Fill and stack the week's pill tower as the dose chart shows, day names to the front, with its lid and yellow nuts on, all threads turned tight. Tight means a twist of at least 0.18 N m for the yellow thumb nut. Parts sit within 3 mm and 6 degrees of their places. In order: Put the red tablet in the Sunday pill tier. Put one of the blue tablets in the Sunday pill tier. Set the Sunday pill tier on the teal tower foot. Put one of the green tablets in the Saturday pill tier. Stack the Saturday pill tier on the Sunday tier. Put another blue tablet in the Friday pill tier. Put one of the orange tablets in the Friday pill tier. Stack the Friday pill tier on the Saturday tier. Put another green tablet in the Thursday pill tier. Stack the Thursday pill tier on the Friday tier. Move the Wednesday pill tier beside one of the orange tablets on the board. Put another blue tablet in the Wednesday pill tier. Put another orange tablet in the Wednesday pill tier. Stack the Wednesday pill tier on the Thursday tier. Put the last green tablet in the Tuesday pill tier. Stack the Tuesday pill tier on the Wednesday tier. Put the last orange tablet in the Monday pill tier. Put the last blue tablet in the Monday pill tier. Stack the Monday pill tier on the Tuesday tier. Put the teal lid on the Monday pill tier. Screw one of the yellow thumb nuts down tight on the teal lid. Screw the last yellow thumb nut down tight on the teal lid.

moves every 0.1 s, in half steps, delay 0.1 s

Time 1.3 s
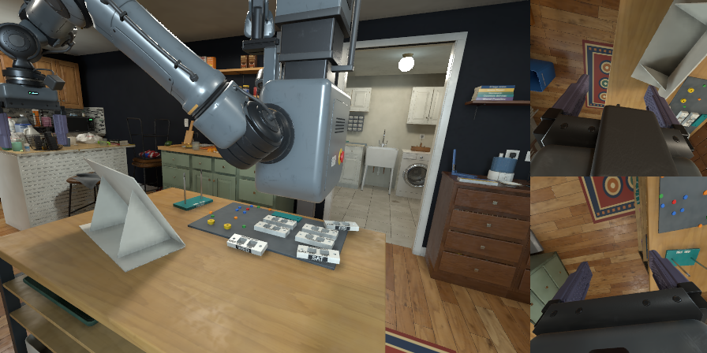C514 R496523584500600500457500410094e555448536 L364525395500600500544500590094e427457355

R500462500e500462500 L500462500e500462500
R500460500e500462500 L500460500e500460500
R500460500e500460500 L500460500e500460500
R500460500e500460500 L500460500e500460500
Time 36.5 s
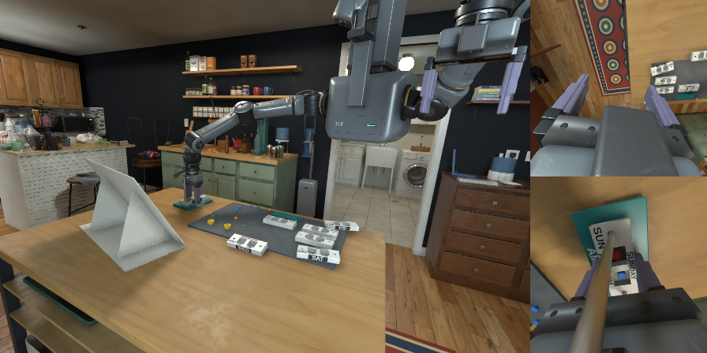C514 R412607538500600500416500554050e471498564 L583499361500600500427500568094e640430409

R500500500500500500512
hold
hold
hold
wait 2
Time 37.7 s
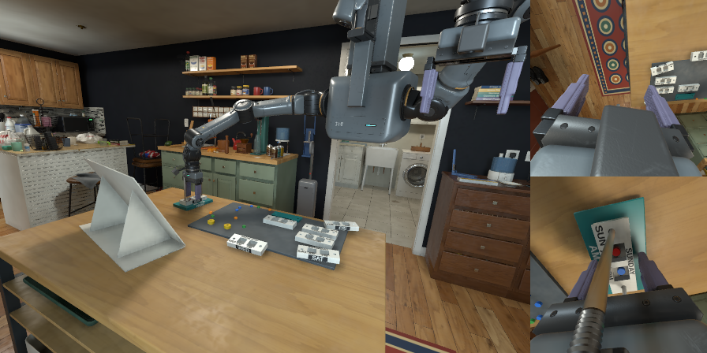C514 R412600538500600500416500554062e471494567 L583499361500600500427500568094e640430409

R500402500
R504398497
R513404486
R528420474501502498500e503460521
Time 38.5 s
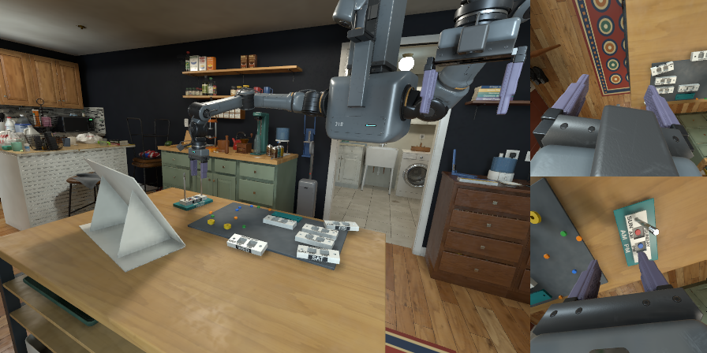C514 R427576525499600500425499566062e472482577 L583499361500600500427500568094e640430409

R575536432498544499500
R575536432498546499500
R576536435498546499500
R577536433500546500500e494516457
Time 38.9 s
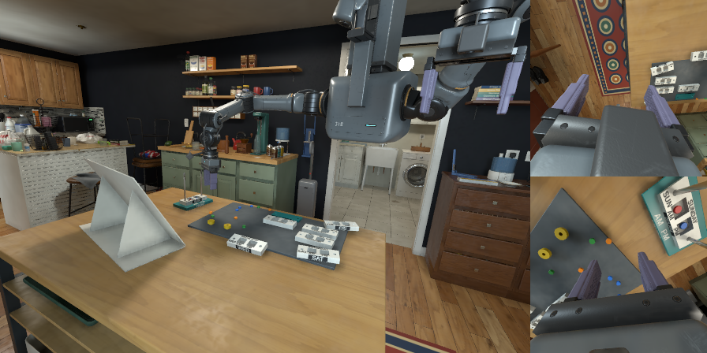C514 R444584510500600500451500587062e471486572 L583499361500600500427500568094e640430409

R574536434500546500500e494518448
R575536432498546499500e496522445
R576536435498548499500
R574536434500546500500
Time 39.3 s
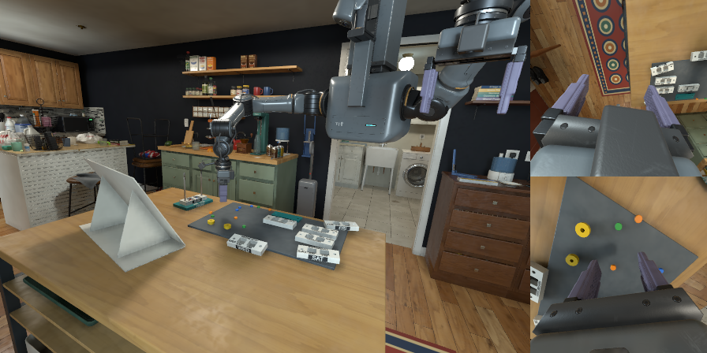C514 R461592495500600500485500599062e470491560 L583499361500600500427500568094e640430409

R574536434500544500500
R574536434498542499500
R569536440498534499500
R559536447500524500500
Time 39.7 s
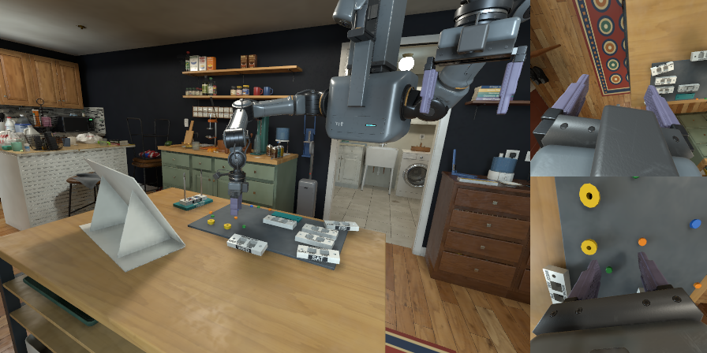C514 R477600480500600500516500599062e472499546 L583499361500600500427500568094e640430409

R539530466500512500500
R519524483500504500500
R504514495
hold
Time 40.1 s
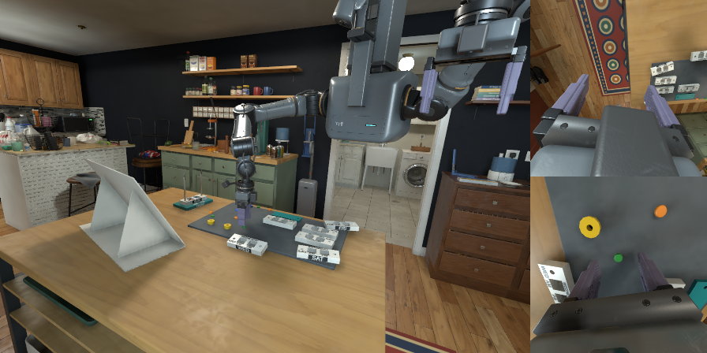C514 R482606475500600500521500598062e474503540 L583499361500600500427500568094e640430409

hold
hold
hold
R500508500500500500471e500498500
R499518502e502504496
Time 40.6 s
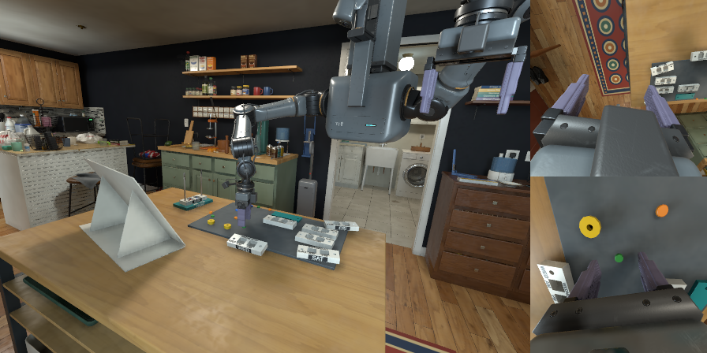C514 R482607475500600500521500598062e474503540 L583499361500600500427500568094e640430409

R499522502e503508495
R500520500
hold
R500504500
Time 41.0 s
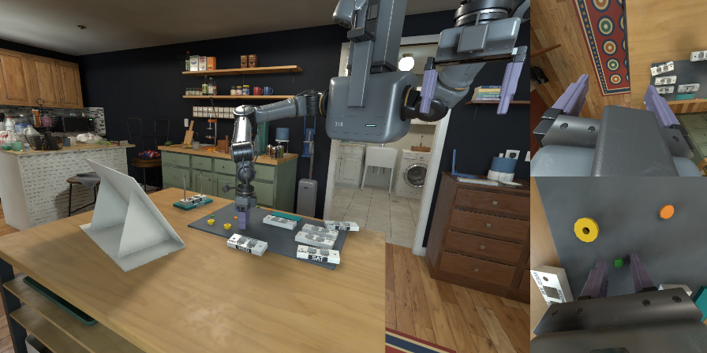C514 R482610475500600500521500598033e474505539 L583499361500600500427500568094e640430409

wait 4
R500500500500500500480
hold
hold
hold
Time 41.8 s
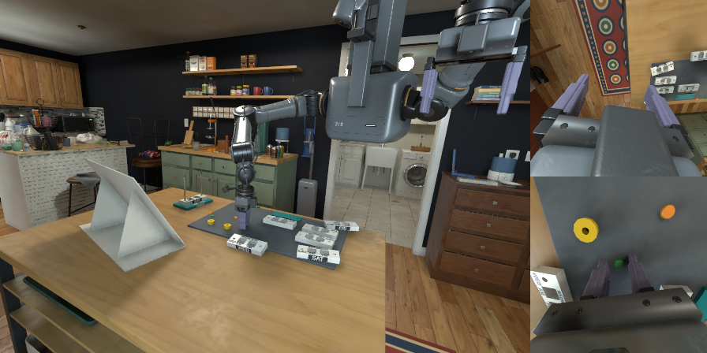C514 R482611476500600500521500598026e474505539 L583499361500600500427500568094e640430409

hold
hold
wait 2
R500488500
R504476497
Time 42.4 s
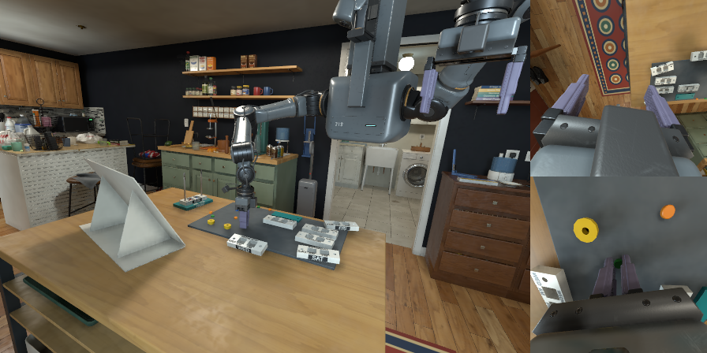C514 R482610476500600500521500598014e474504539 L583499361500600500427500568094e640430409

R519468485
R539468470
R559478453
R572492444
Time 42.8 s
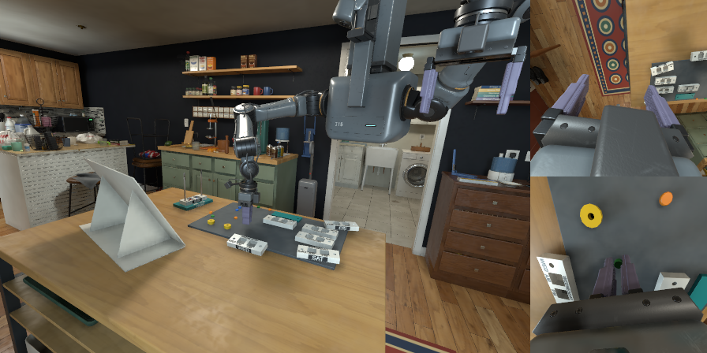C514 R488604471500600500521500598014e475503534 L583499361500600500427500568094e640430409

R580498441
R578500440e534506430
R578500440
R578500440
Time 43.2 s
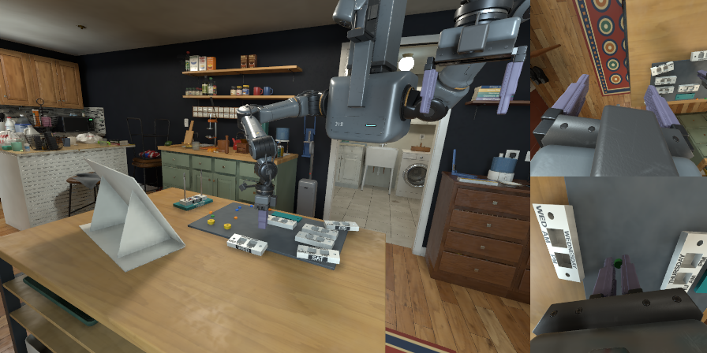C514 R505603457500600500521500598014e483505518 L583499361500600500427500568094e640430409

R577500442
R577500442
R578500440
R578500440
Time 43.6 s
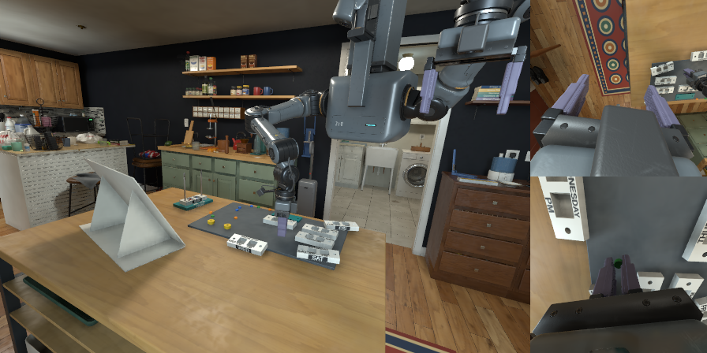C514 R522603444500600501521500598014e494508503 L583499361500600500427500568094e640430409

R575500443
R570504447
R556508458
R538510472
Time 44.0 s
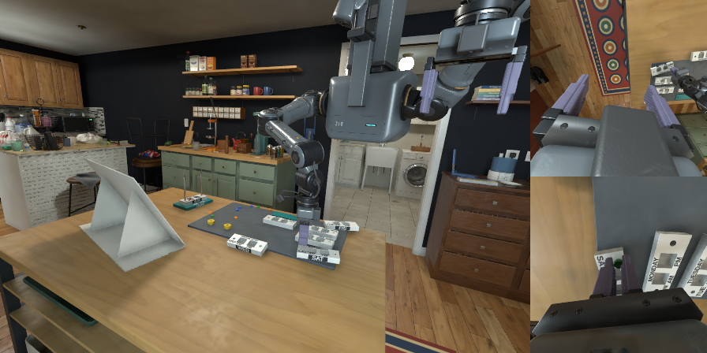C514 R538604432500600501521499598014e509509491 L583499361500600500427500568094e640430409

R518514486
R504514495
R498508499
R500502500
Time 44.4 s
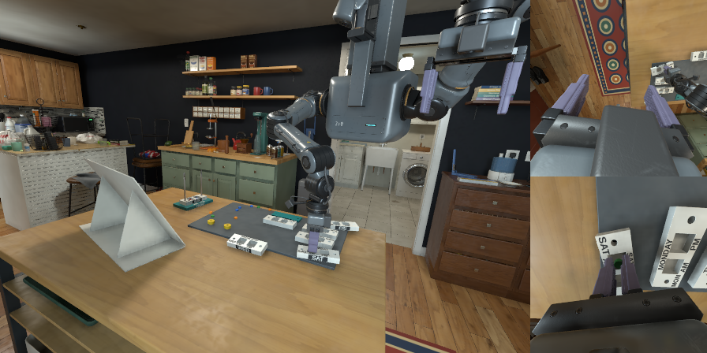C514 R541607429500600501521499598014e512511490 L583499361500600500427500568094e640430409

hold
hold
R500500500500500500540
R500500500500500500540
R500500500500500500540
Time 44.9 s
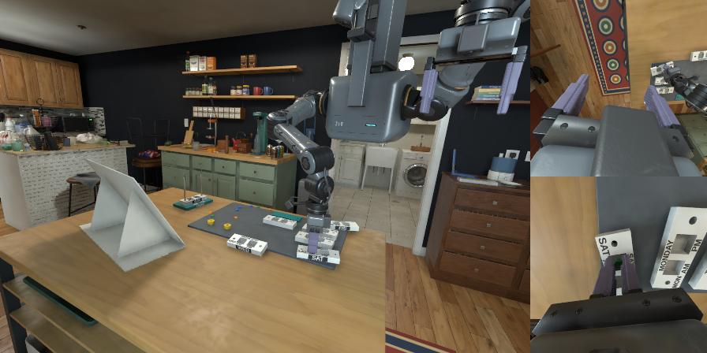C514 R542607429500600500521500598018e512511490 L583499361500600500427500568094e640430409

R500500500500500500540
R500500500500500500532
hold
hold
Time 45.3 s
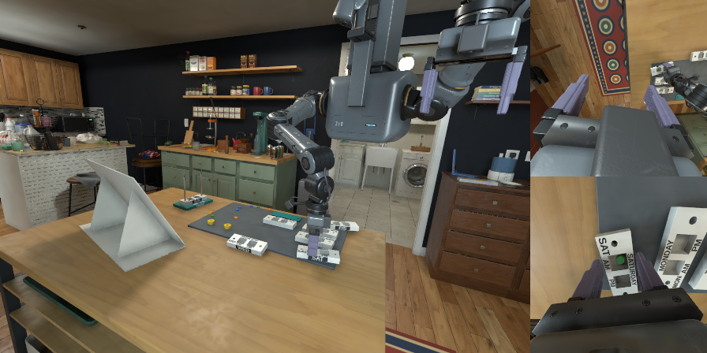C514 R542607429500600500521500598054e512511490 L583499361500600500427500568094e640430409

hold
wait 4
R500498500500500500460
R500498500500500500460
R500498500500500500460
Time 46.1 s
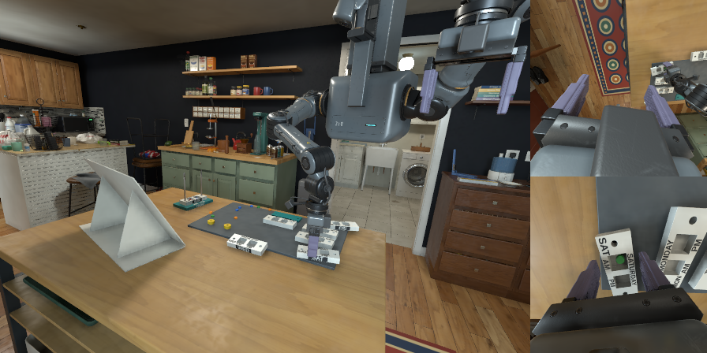C514 R542607429500600500521500598065e512511490 L583499361500600500427500568094e640430409

R500498500498500499500
R501496498498500495460
R501496498498500490460
R503498499496500485470
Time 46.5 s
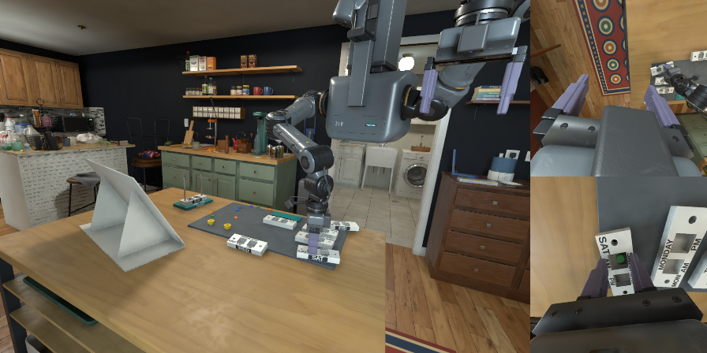C514 R542606429503600499521500598025e510511491 L583499361500600500427500568094e640430409

R504498500496500480500e472504520
R506498501496500476500
R505496498494500475500
R504498502495500473500
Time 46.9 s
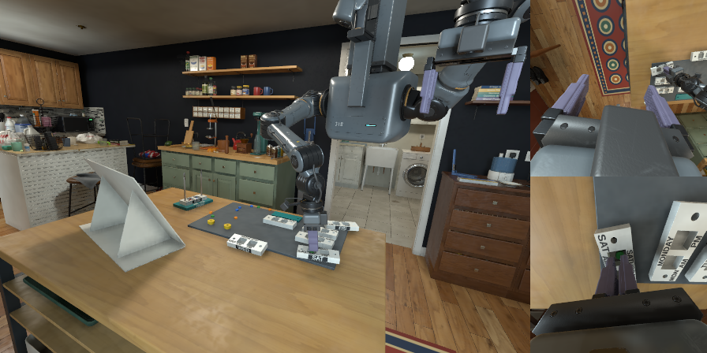C514 R543605429518598496521500598000e504512496 L583499361500600500427500568094e640430409

R504496500495500473500
R504498500495500478500
R504498500496500480500
R502498501496500485500
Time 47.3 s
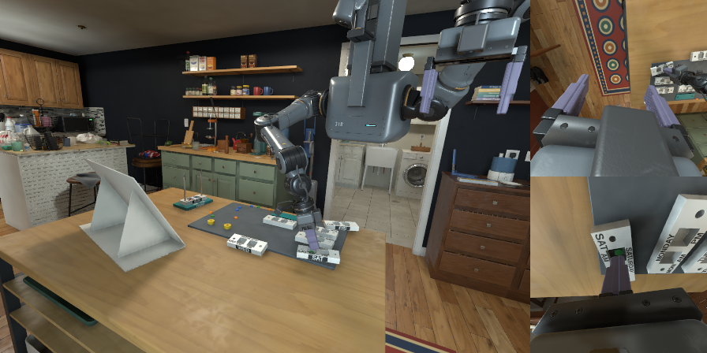C514 R544605429536593492521500598000e500515501 L583499361500600500427500568094e640430409

R499500502498500490500
R499508502
R500514500
R502514501
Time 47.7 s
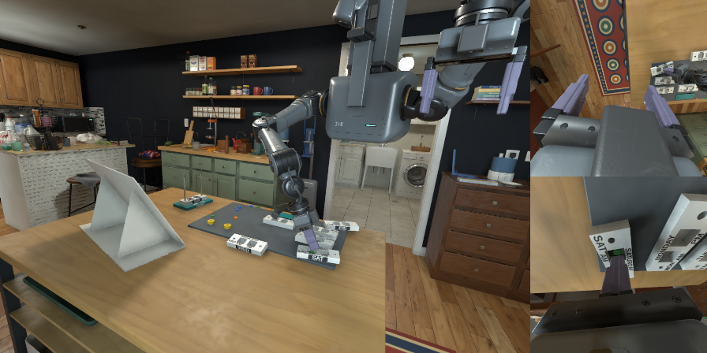C514 R544606429541591491521500598000e500517502 L583499361500600500427500568094e640430409

R501510498
hold
R499504497
R500504496
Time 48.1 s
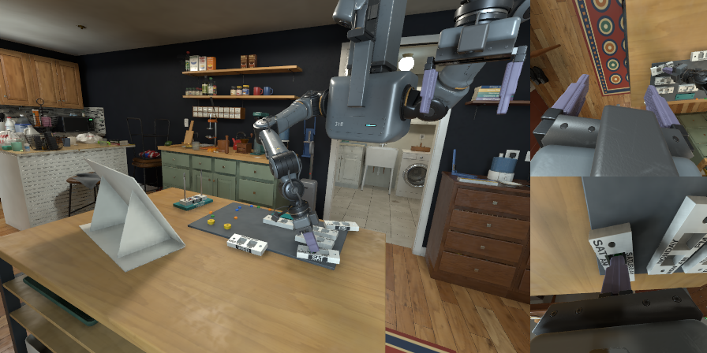C514 R544607429542591491521500598000e500517502 L583499361500600500427500568094e640430409

R500504496
R499504497
hold
R498498499
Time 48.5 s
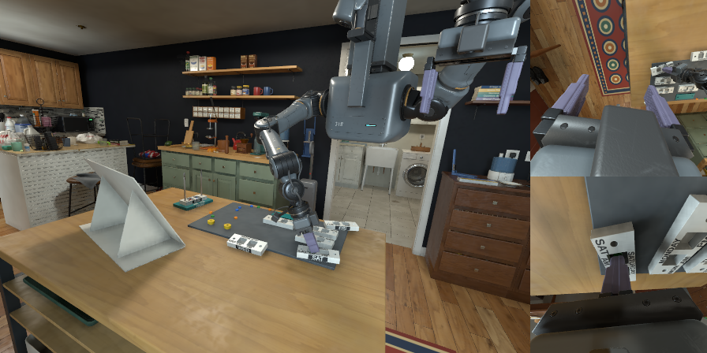C514 R544607428542591491521500598000e501517501 L583499361500600500427500568094e640430409

R498490499
R500486500
R500486500
R500492500
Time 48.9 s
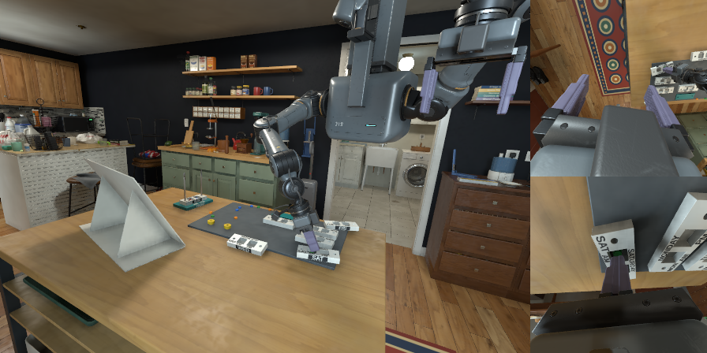C514 R544605428541591491521500598000e500516502 L583499361500600500427500568094e640430409

hold
hold
R502500501501500503540
R504502500501500507540
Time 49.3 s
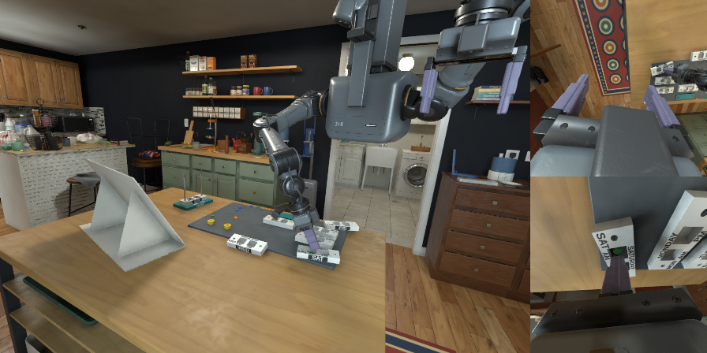C514 R544604428541591491521500598000e500516501 L583499361500600500427500568094e640430409

R504502500503500512540
R502502501505500518540
R503502499504500524540
R500502500505500527532
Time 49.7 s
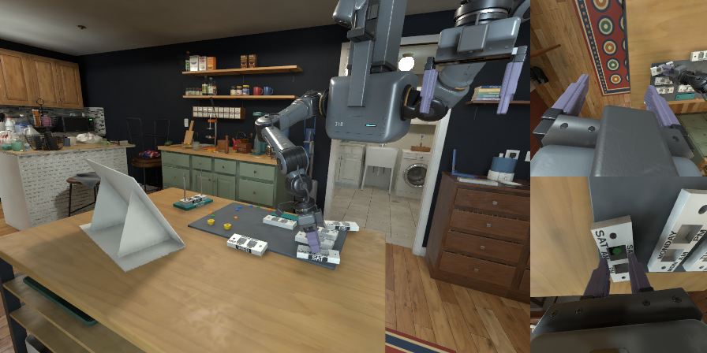C514 R545605428528596494521500598047e503514498 L583499361500600500427500568094e640430409

R500502500505500527500
R500502500507500528500
R502502501506500525500
R503500499503500521500
